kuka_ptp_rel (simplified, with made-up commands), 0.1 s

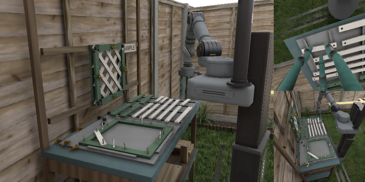R joints 48 0 46 110 -7 28 -94, 399 -384 82, 0 1 -100, -61 79 1, 51. Torso joints 866. Base. Camera -268 1095 476, 58 -78 -22, -80 -60 -1

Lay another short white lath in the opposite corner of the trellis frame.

PTP_REL {A1 0.07, A2 0.07, A3 0.94, A4 -0.32, A5 0.23, A6 -0.72, A7 0.02}
